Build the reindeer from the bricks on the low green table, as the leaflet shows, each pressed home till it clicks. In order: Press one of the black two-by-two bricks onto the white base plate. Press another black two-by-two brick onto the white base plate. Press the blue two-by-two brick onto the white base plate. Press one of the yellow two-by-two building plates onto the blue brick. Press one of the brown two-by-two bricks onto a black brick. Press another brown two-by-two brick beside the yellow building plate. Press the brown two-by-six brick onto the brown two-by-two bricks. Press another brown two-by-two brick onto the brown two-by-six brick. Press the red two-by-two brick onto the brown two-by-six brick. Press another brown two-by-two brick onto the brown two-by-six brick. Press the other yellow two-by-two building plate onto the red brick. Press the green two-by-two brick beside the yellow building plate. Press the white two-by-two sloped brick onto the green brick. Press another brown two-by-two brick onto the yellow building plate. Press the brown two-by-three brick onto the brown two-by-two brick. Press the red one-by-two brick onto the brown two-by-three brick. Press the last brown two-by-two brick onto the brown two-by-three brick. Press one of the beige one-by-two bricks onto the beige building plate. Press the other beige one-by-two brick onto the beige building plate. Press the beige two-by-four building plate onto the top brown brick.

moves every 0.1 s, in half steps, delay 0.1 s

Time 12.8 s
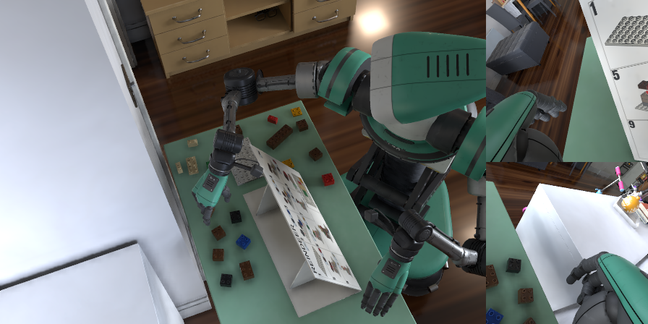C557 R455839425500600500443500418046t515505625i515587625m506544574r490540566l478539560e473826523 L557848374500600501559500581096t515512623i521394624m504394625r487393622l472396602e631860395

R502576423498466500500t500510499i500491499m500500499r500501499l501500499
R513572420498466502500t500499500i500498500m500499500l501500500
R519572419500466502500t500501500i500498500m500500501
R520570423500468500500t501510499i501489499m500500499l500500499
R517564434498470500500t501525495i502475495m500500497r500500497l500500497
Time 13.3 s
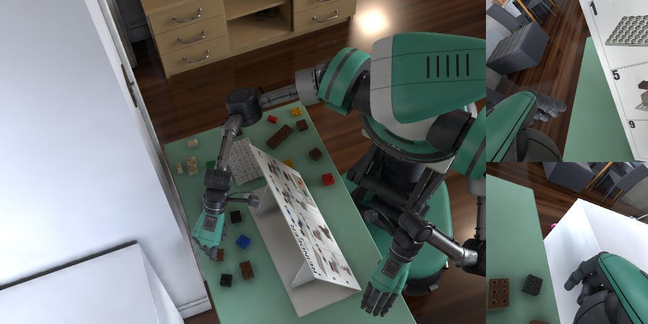C557 R455858406500600501469501405032t515514625i515578625m506543574r490541566l479539560e475834508 L557848374500600501559500581096t515512623i521394624m504394625r487393622l472396602e631860395

R513556452498476500500t500501500i499500500m499500500r500500501l500499500e512514462
R507546473498484502500t499491502i499512502m500500502
R505530487t499487502m500500502l500500502
R502516496498498500500
hold
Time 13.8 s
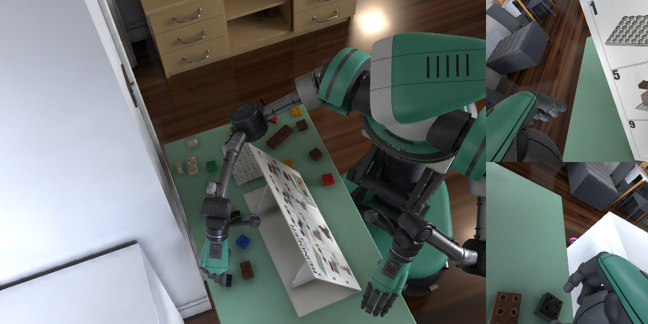C557 R457872395500600500486500401026t515519625i515576626m506543574r490540566l479539559e477838500 L557848373500600501559500581096t515512623i521394624m504394625r487393622l472396602e631861395

Rt500499500
hold
hold
R500522498t500503500i499497500
R498542496t500505500i499495500
R498544498t500505500i500494500
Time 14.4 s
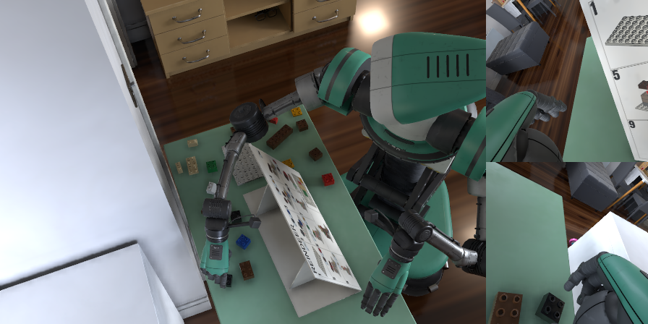C557 R457873394500600500487500401028t515517624i515576626m506543574r490541567l479539560e478839500 L557848374500600501559500581096t515512623i521394624m504394625r487393622l472396602e631861395

R500526498t500505500i500493500
R502512500t500504500i500493500
Rt500504500i500493500
Rt500504500i500493500
Rt501508498i502490497r500500499l500500499
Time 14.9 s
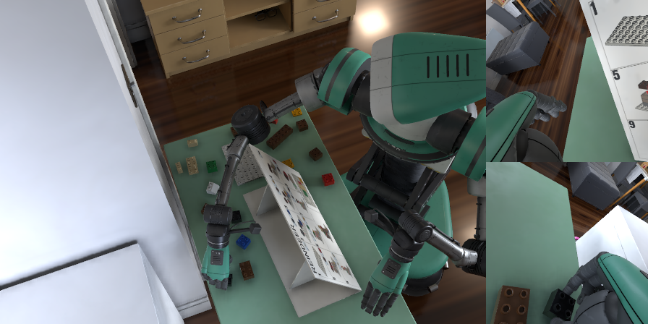C557 R457880394500600500487500401017t515523625i515568626m506543574r490541567l479539560e479841499 L557848374500600501559500581096t515512623i521394624m504394625r487393622l472396602e631861395

Rt502524493i504476491m500500497r500500497l500500497
Rt504538484i507464482
Rt505541482i507462480m500500497r500500497l501500497
Rt505542482i508461480m500500497r500500497
Rt505541482m500500497l501501498
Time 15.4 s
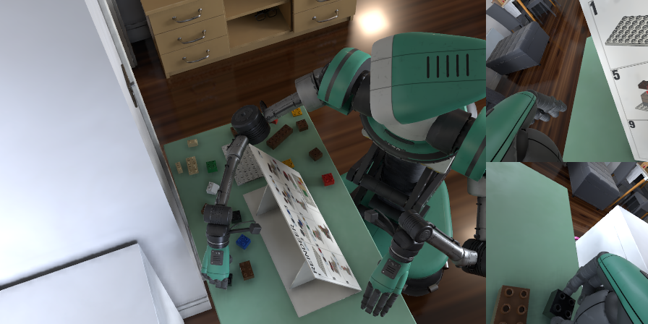C557 R457880394500600500487500401014t515525624i515565625m506543572r490541564l479539557e479841499 L557849374500600501559499581096t515512623i521394624m504394625r487393622l472396602e631861395

Ri508461479m500500497r500500497l500501498
Rm500500497l500500498
Rm500500497r499500497l500500498
hold
R500498500m500500497r500501498l500501498
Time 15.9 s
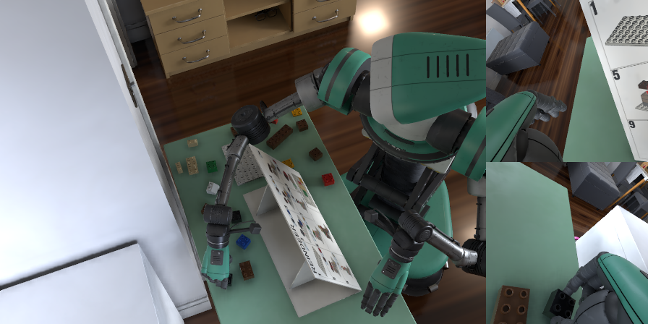C557 R457880394500600500487500401014t515525624i515565625m506544567r491540560l479540554e479841499 L557848374500600501559499581096t515512623i521394624m504394625r487393622l472396602e631861395

hold
hold
R500480500m500501499r499501499l500501499
R500460504
R498436516
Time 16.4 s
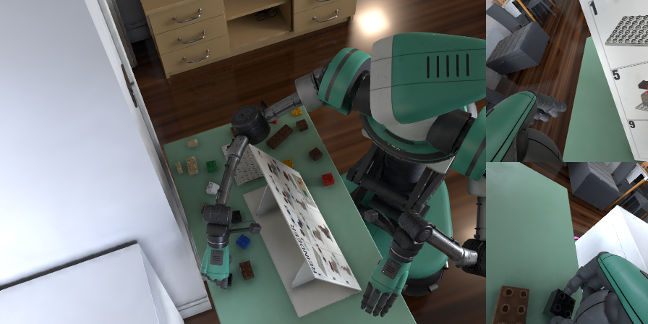C557 R457879394500600500487500401014t515525624i515565625m506544563r490541557l478541551e479841499 L557849374500600501559499581096t515512623i521394624m504394625r487393622l472396602e631861395

R495426531r500501499
R491414543
R489412549
R490410553e484462536
R488410554
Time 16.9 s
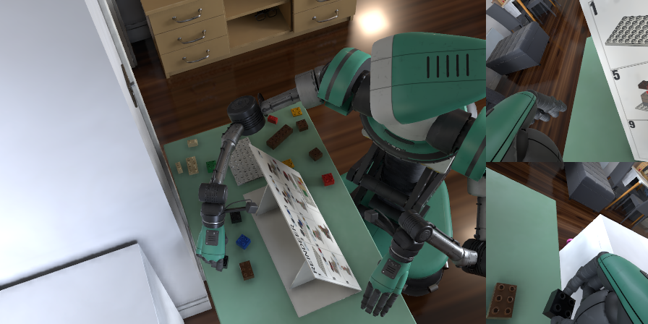C557 R455860402500600499486499401015t515525624i515565625m507545563r490543556l478542551e475835505 L557848374500600501559499581096t515512623i521394624m504394625r487393622l472396602e631861395

R488410556
R490414553
R489420549
R491430543
R494446533
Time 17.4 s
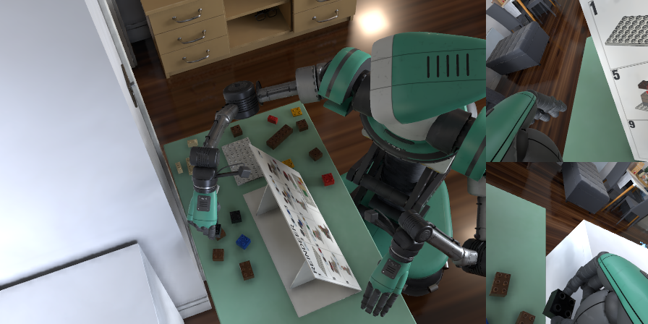C557 R453838415500600499486499401015t515525624i515565625m507545563r490543556l478542551e473827513 L557849374500600501559499581096t515512623i521394624m504394625r487393622l472396602e631861395

R496460523
R497478512
hold
hold
hold
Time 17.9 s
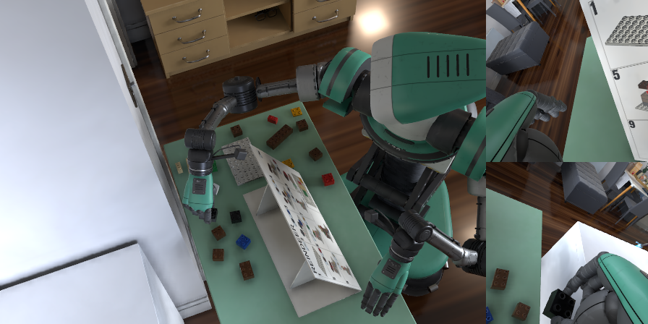C557 R452830421500600500487500401015t515525624i515565625m507545563r490543556l478542551e472824515 L557849374500600501559499581096t515512623i521394624m504394625r487393622l472396602e631861395

B498499500
B492493500
B483485499
R501498506500500500500 B474477499
B467471498
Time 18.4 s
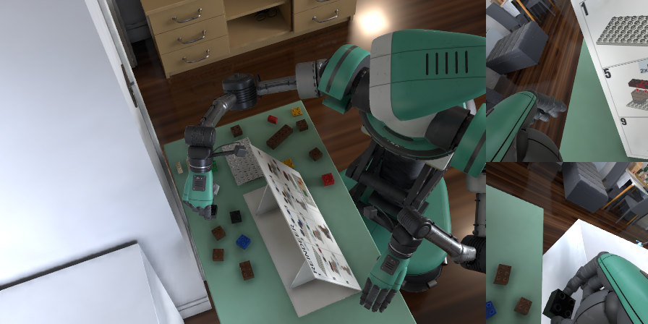C557 R451830426500600500487500401015t515525624i515565625m507545563r490543556l478542551e472824518 L556849378500600501559499581096t515512623i521394624m504394625r487393622l472396602e630861399

B461466498
R500498502 B457463498
B455462498
B456462497
B459464497
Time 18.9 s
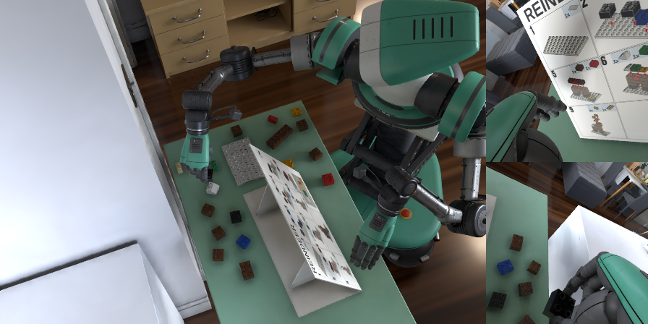C557 R448830455500600500486500401015t515525624i515565625m507545563r490543556l478542551e470824545 L553848407500600501559499580096t515512623i521394624m504394625r487393622l472396602e627860425

B464469498
B471475499
B479481499
B488489499
hold
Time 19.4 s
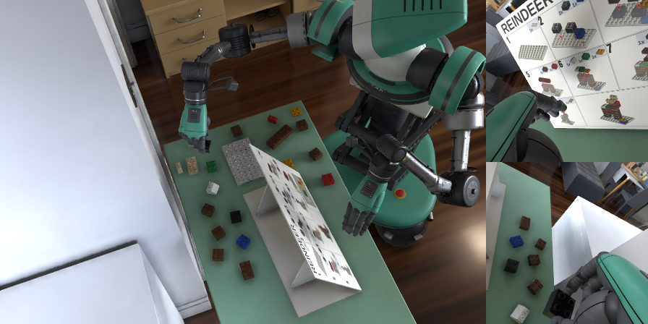C557 R446830477500600500485500401015t515525624i515565625m507545563r490543556l478542551e468824569 L550848428500600500560500580096t515512623i521394624m504394625r487393622l472396602e625860447

hold
hold
hold
hold
hold
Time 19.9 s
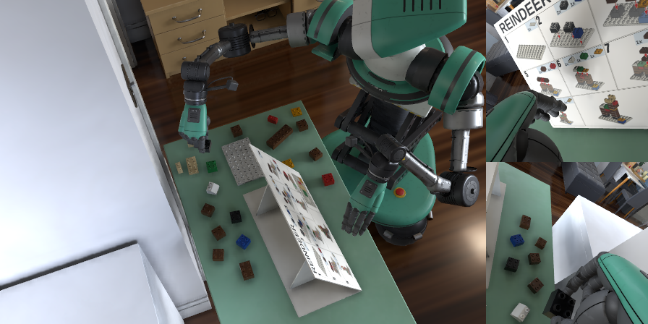C557 R446830477500600500485500401015t515525624i515565625m507545563r490543556l478542551e468824570 L550849428500600501560499580096t515512623i521394624m504394625r487393622l472396602e624861449

hold
hold
E507501
E529505
E562510
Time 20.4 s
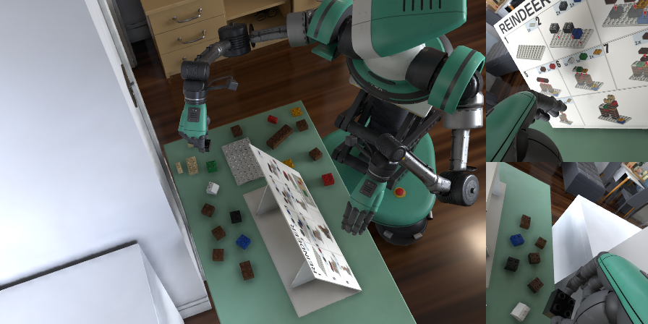C557 R445830477500600500485500401015t515525624i515565625m507545563r490543556l478542551e468824570 L550849428500600501560499580096t515512623i521394624m504394625r487393622l472396602e624860449

E594514
E613517
E611517
E590514
hold
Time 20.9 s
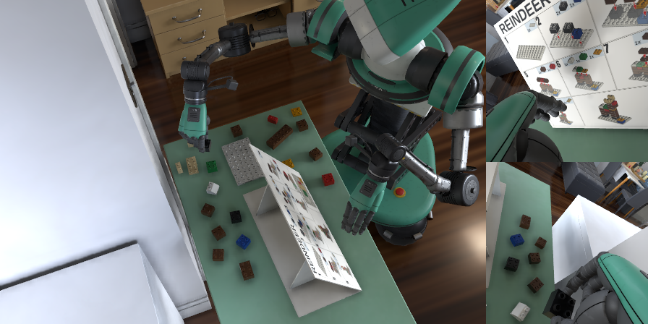C557 R445830477500600500485500401015t515525624i515565625m507545563r490543556l478542551e468824570 L550848428500600501560499580096t515512623i521394624m504394625r487393622l472396602e624860449

hold
hold
hold
hold
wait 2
R505508507500508500500
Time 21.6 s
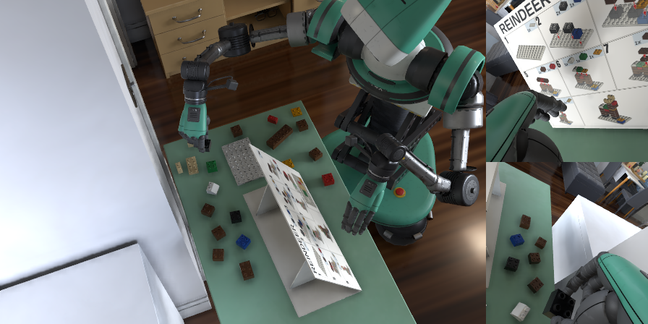C557 R445830477500600500485500401015t515525624i515565625m507545563r490543556l478542551e468824570 L550848428500600501560500580096t515512623i521394624m504394625r487393622l472396602e624860449

R511520517500516500500
R517534527500524500500
R522542535500530500500
R526548539500536500500
R527552542500540500500
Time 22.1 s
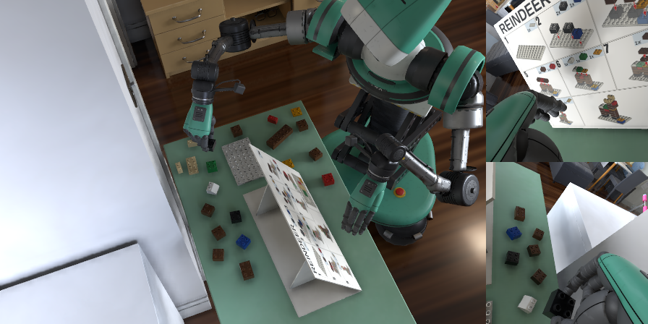C557 R448836482500600500470500405015t515525624i515565625m507545563r490543556l478542551e468826579 L550848428500600501560499580096t515512623i521394624m504394625r487393622l472396602e624860449

R527556542500540500500
R527556542500540500500
R528556545501540498500
R528554545501542498500
R527556542501542498500
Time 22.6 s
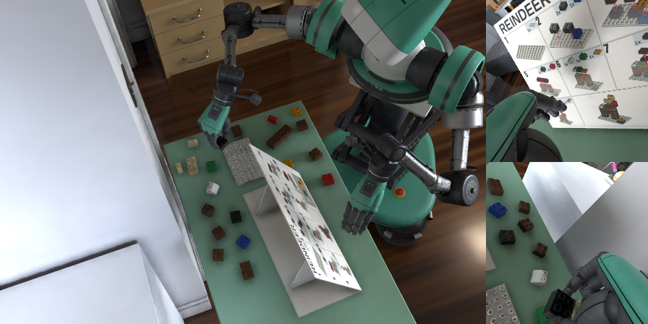C557 R455850492500600500439500421015t515525624i515565625m507545563r490543556l478542551e471825594 L550849428500600501560499580096t515512623i521394624m504394625r487393622l472396602e624860449

R527556542500540500500
R525556541500540500500
R526556539500540500500
R522554535501538498500
R519548528501532498500
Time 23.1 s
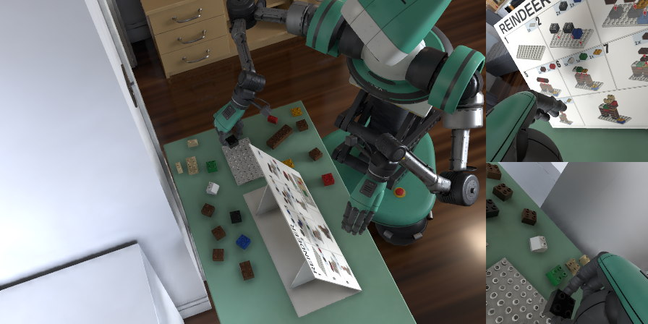C557 R461863502500600500417499445015t515525624i515565625m507545563r490543556l478542551e474823602 L550848428500600501560499580096t515512623i521394624m504394625r487393622l472396602e624860449

R511542517500524500500
R507534508502514501500
R503520504t504541481i508461480
R500506500500502500500
hold
